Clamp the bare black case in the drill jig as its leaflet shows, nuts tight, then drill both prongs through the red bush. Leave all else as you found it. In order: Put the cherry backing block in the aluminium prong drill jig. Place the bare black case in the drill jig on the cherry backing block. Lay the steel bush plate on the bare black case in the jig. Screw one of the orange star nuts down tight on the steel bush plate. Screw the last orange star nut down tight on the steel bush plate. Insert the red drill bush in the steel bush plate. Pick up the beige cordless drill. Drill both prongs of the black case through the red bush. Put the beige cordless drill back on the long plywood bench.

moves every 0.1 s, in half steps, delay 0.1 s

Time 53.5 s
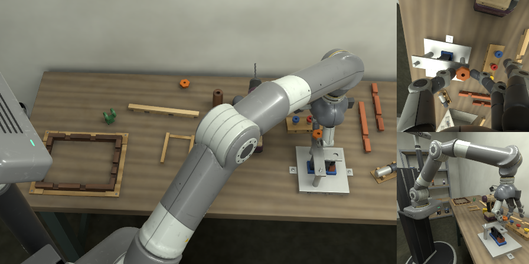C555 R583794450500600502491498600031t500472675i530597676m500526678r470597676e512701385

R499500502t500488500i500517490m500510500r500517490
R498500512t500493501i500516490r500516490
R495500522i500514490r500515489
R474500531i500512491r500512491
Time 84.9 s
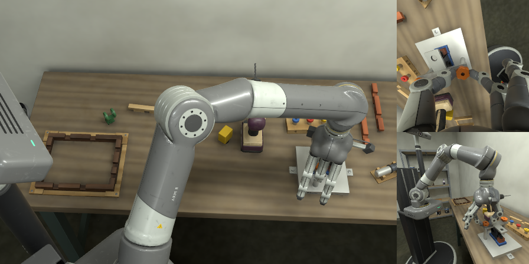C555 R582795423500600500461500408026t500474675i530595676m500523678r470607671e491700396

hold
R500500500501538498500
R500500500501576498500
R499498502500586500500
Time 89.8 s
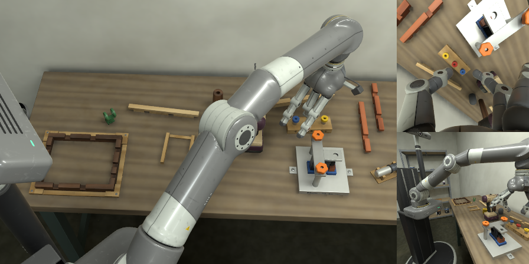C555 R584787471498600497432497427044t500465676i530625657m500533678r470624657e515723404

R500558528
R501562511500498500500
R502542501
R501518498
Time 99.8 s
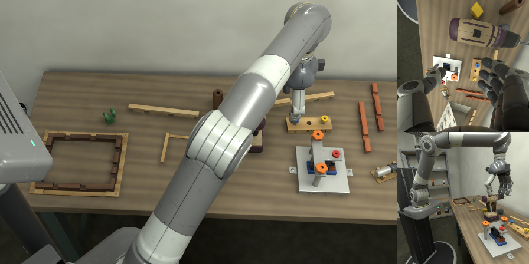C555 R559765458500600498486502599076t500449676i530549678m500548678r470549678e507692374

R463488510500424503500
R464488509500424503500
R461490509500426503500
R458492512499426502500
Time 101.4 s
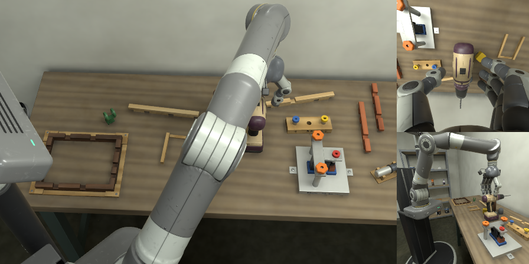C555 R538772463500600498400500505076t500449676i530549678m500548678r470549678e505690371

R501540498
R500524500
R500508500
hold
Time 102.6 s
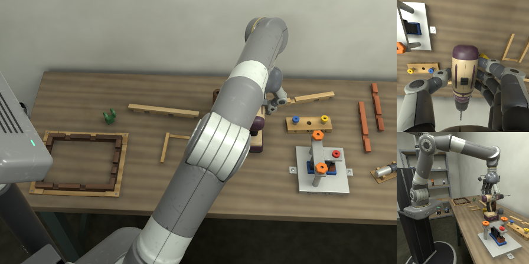C555 R538780462500600499400500505046t500467675i530537678m500536678r470536678e507691372

R500498500500500500500
hold
hold
hold
hold
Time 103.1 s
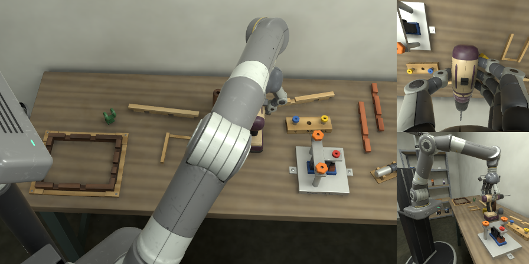C555 R538780463499600499400499505045t500467674i530536678m500536678r470536678e507691372

R500494500
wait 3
R501488498
R501478498
R500464500
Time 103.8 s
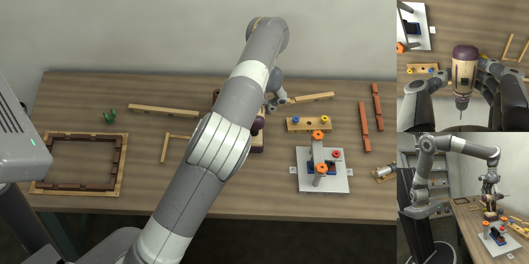C555 R538779462499600498400500505045t500467674i530536678m500536678r470536678e507691372

R498458496501502498500
R497466476501510498500
R493482452500520500500
R477482431502536501500
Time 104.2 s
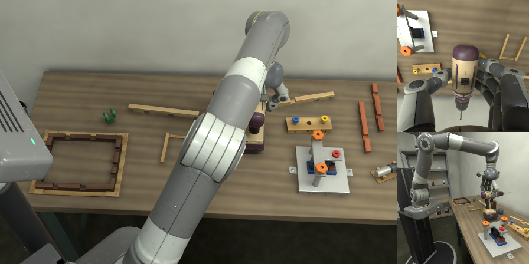C555 R538774459500600498401500510045t500467674i530536678m500536678r470536678e504689370

R458474420503550500500
R445472417501552498500
R445482425500546500500
R463512451499530502500
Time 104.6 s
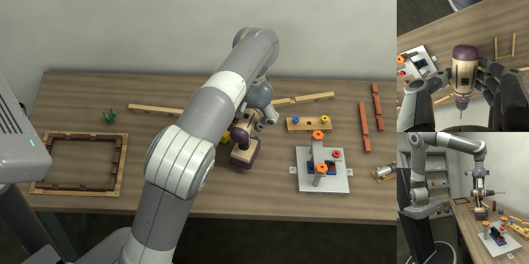C555 R528770442500600499411500545045t500467674i530536678m500536678r470536678e490680357

R481536473499512502500
R492528491
hold
R498492499503500500500
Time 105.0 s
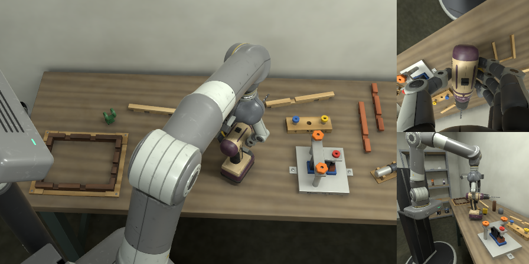C555 R524776437499600498415500553045t500467674i530536678m500536678r470536678e484677352

hold
hold
hold
hold
R501504498
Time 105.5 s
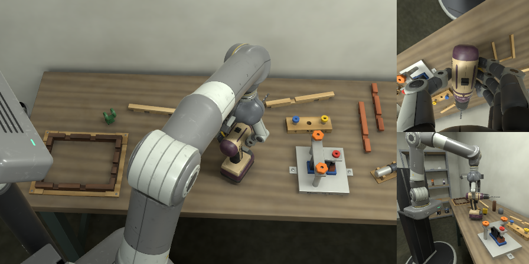C555 R524776437499600499415500553045t500467674i530536678m500536678r470536678e484677352

R504516495504500498500
R503516497
R501506498
hold
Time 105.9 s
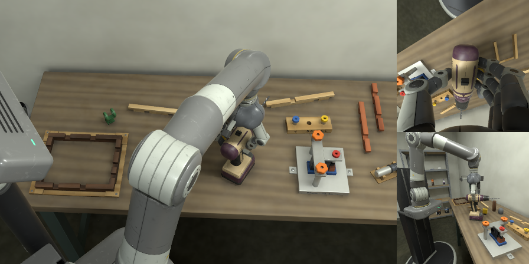C555 R525779436499600500415499553045t500467674i530536678m500536678r470536678e484677352

hold
Rt500483501i500511500m500511501r500511500
Rt500481501i500512501m500512501r500513501
Rt500479501i500514501m500514501r500514501
R498506499t500480500i500510500m500510500r500510500
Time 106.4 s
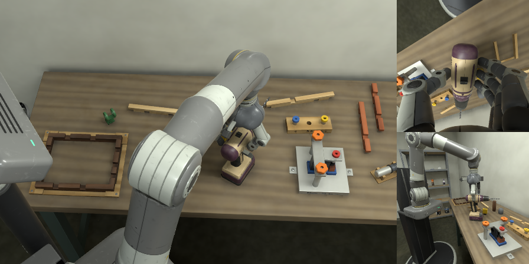C555 R525780436500600501415499553061t500459674i530543678m500542679r470543679e484677352

Rt500494500i500503499m500503499r500503499
Rt500502501i500499499m500499499r500499499
Ri500498500
hold
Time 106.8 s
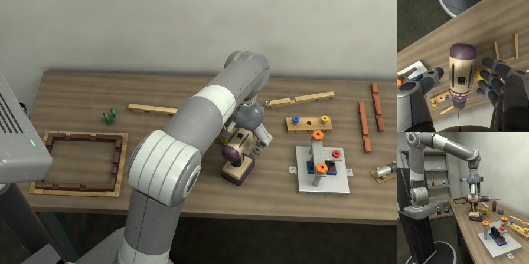C555 R525780436500600501415499553083t500444675i530550678m500550679r470551679e484677352

hold
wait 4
R501502498
hold
hold
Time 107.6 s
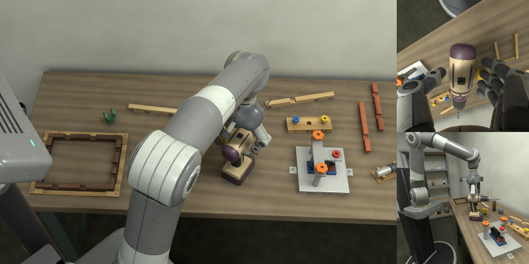C555 R525781436500600501415499553077t500449676i530549678m500549678r470549678e484677352

hold
R500488500
R500474500
R500462500
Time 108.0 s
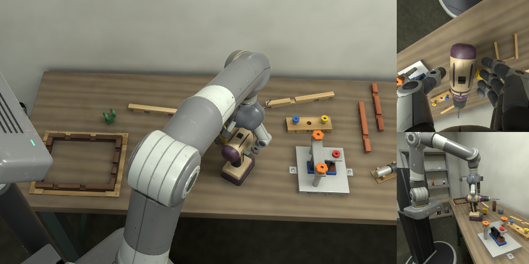C555 R525779436500600501415499553077t500449676i530549678m500549678r470549678e484677352

R501454498499502504500
R504446493497514519500
R507442488494528535500
R515442482491536548500
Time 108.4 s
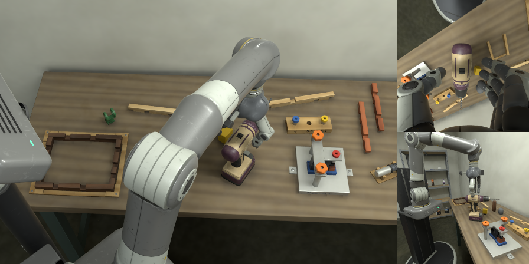C555 R525768435490600500420492560077t500449676i530549678m500549678r470549678e483677351

R522446477491540555500
R533464470491542558500e584528506
R540486465491544558500e589532499
R542516465491544558500
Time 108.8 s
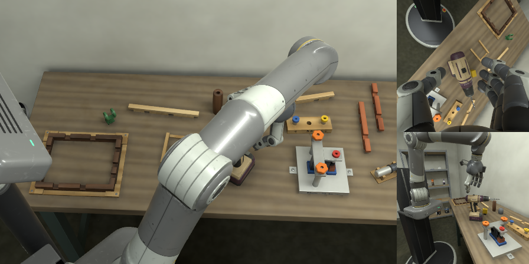C555 R530758429453588503450470581077t500449676i530549678m500549678r470549678e497681353

R536542470491542558500
R531558476491542558500
R527564481491544555500
R523564485491544555500
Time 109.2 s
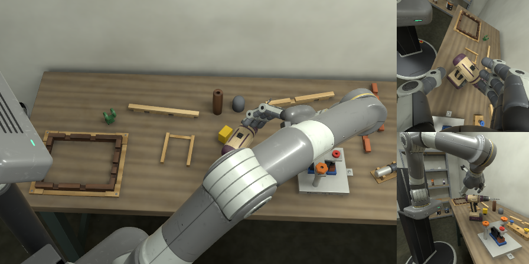C555 R537766424423561519494464593077t500449676i530549678m500549678r470549678e516690351

R522564492492542556500
R525570495493542555500
R525574498492544553500
R519576503492542550500
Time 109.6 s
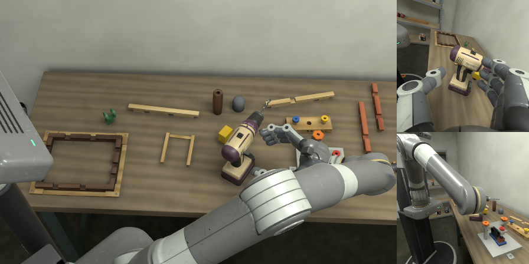C555 R542781423414528543538478590077t500449676i530549678m500549678r470549678e532702349

R508578509493538546500
R493564518494526532500
R479544522497514516500
R481522516
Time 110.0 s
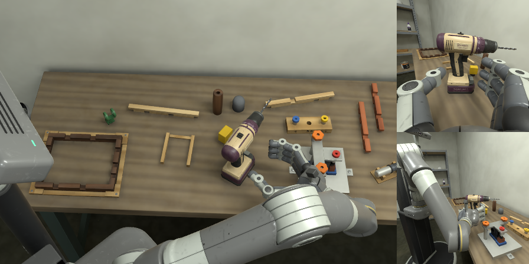C555 R543795426422505562562497579076t500449676i530549678m500549678r470549678e544715349

hold
hold
hold
Rt500487500i500496500m500490500r500490500
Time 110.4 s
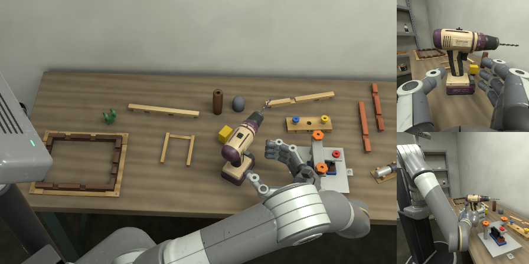C555 R541797427422505563563498578076t500449676i530549678m500549678r470549678e544716350

Rt500485500r500489500
Rt500486499m500490500r500489500
Rt500489500i500498500m500491500r500490500
Rt500491500m500491500r500491500
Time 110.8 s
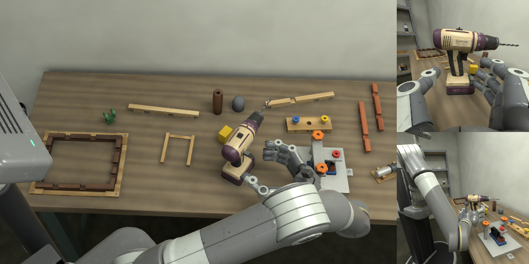C555 R541797427422505563563498578080t500436676i530545678m500539678r470538678e544716350

Rm500491500
Rm500492500
hold
hold
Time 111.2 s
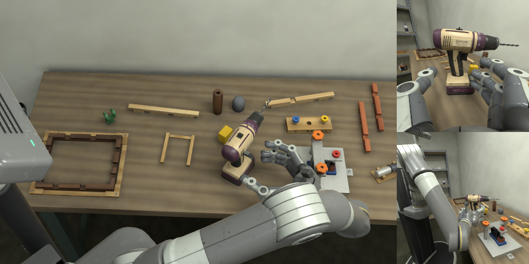C555 R541797427422505563563498578076t500429676i530545678m500528678r470531678e544716350

hold
hold
R476506513500502500500e491492516
R454510527e485488527
R454508529
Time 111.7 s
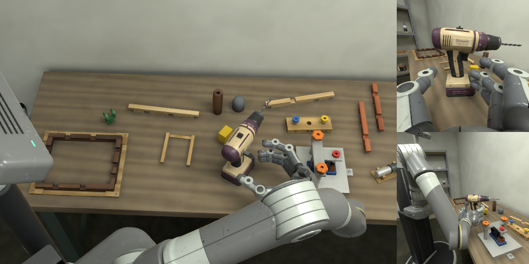C555 R539797428423505563563498577075t500428676i530545678m500527678r470530678e543715351

R467504524
R472502521
R474502522
R483502514
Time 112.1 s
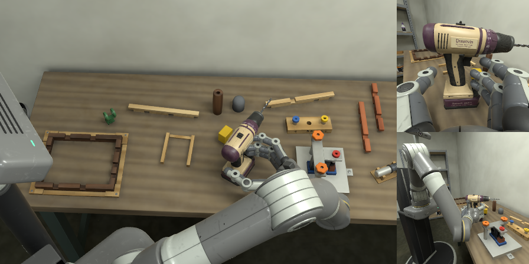C555 R530799435423505564564498577075t500428676i530545678m500527678r470530678e541713356

hold
hold
Rt500516500i500490500m500493500r500492500
Rt500525501m500487496r500487496
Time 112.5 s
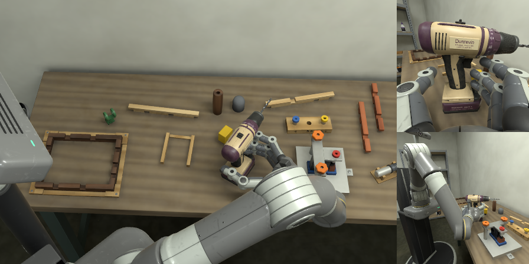C555 R529799436423505564564498577074t500429676i530544678m500526678r470530678e540713357

Rt500525501m500487496r500487496
Rt500527497m500487495r500487496
Rt500526495m500488495r500488495
Rt500526494m500488495r500488495
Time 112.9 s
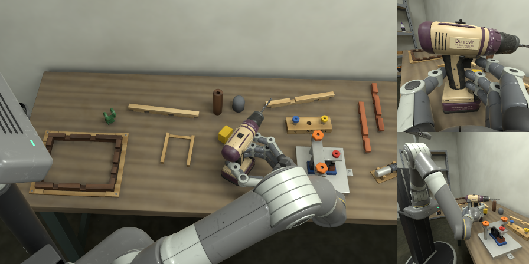C555 R528799436423505564564498577037t500454676i530536678m500514675r470517675e540713357

Rt500526493i500498500m500488494
Ri500497500
Ri500496499
Ri500495499r500487495
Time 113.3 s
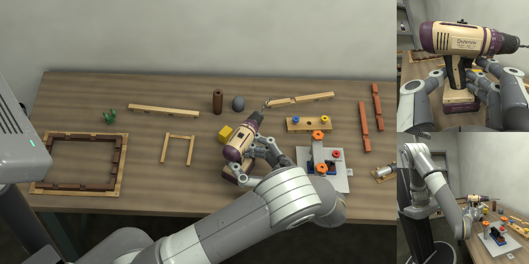C555 R528799436423505564564497577035t500456676i530536678m500514674r470518675e540713357

Ri500495498m500486495
hold
R502498501
R500490503
R503480503497500503500
R514458502489504509500i500502501
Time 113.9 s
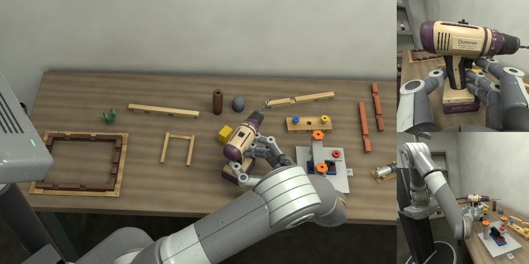C555 R529798436423505564564498577035t500456675i530534677m500515675r470518675e540712357

R528438500479506516500i500502502
R540426499469506524500i500502502
R548426499466508529500i500502502m500485494
R551432496467508530500i500501500
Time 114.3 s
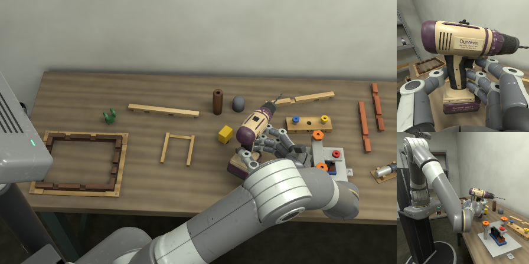C555 R535787436425507566566518573035t500457675i530535679m500515675r470518675e534706356

R553436493467508530500
R553438493466510529500
R552440491466510529500
R549442489468510528500
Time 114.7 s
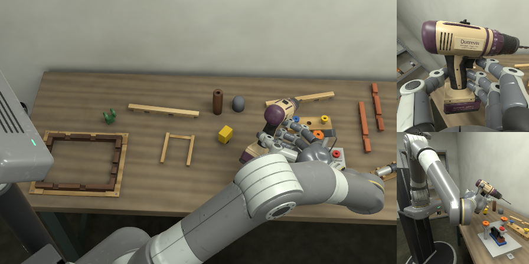C555 R547773435428509569562552559035t500458675i530536679m500516676r470519675e529701356

R551444486470510530500e490492505
R553446484469512531500
R553446484467512530500
R555448481468512528500
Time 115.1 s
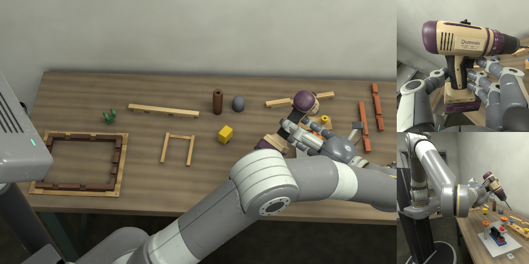C555 R560760432432512572549581533035t500459675i530537679m500517676r470520676e527699357

R558450478470512530500
R561454478469512531500
R562462479470512530500
R558484481475512526500
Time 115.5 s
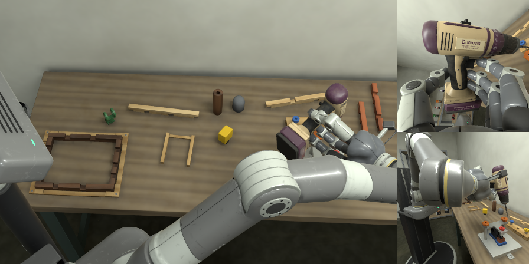C555 R572751428435515574532594509035t500459675i530537679m500517676r470521676e529700357

R548502483481512523500e526524491
R527506489488508514500e516514490
hold
hold
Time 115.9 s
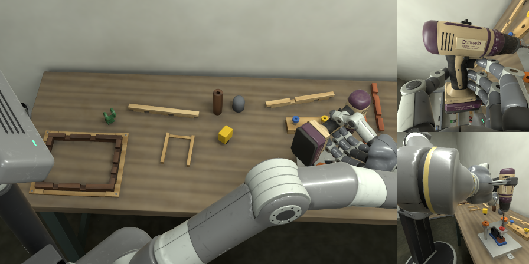C555 R582751424438517576515598490035t500460675i530538679m500518676r470521676e534705356

hold
R498508499500500497500
R497518497
R496518499500500497500
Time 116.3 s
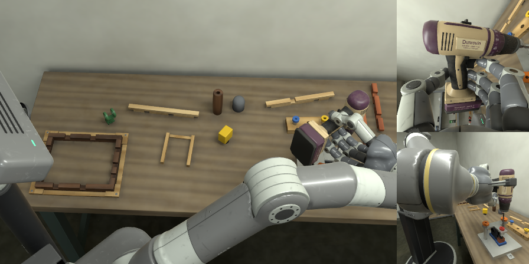C555 R582752424438518576516598490035t500460675i530538679m500518676r470521676e533705356

R498512499
R498510499
R500510500
R500512500
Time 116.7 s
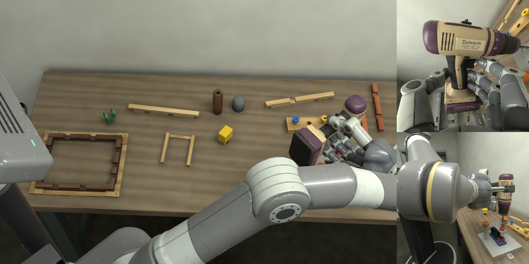C555 R582756424438519576517598489035t500460675i530538679m500518676r470521676e534706357

R498514499
R498508499
hold
hold
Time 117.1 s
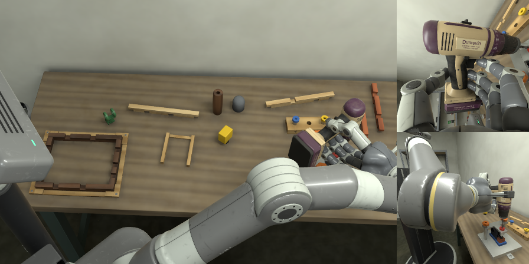C555 R582759424438519576517598489035t500460675i530538679m500518676r470521676e535707357

hold
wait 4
Ri500492501m500506499r500507499
Ri500493501r500506498
Rt500520494i500491501m500506498r500506498
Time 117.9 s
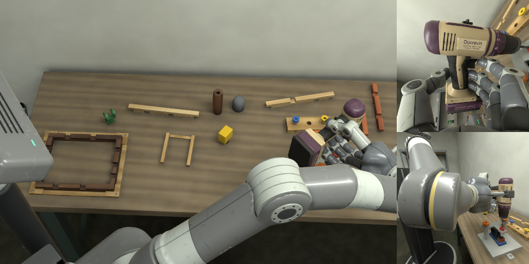C555 R582759424438519576517598489036t500464674i530540680m500524676r470527676e535707357

Ri501488499m500506498r500506498
Rt500514495i501486498m500506498r500503499
Rt500513495i501485498m500507499r500498500
Ri501486498r500493501
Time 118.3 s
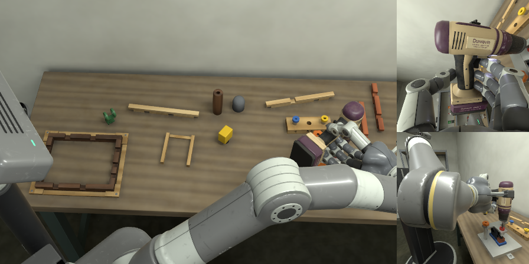C555 R582759424438519576517598489038t500475671i530543682m500536675r470538675e535707357

hold
Rt500512495m500494502r500492501
Rt500514493m500494501r500490500
Rt500516492i500484498m500493501
